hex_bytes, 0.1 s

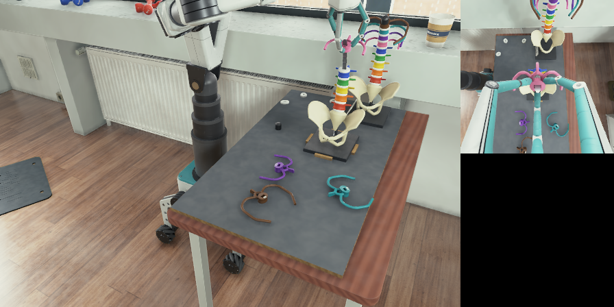R 327 345 1083, 22 90 37, 51 22 -83, 26, tips 0 -20 199, 18 11 200, -15 9 199. Base. Camera 1451, -2 55 83, 100 4 0

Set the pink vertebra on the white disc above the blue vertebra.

8067FB8947C179D7FFEE5800800800800800800800800800800800800
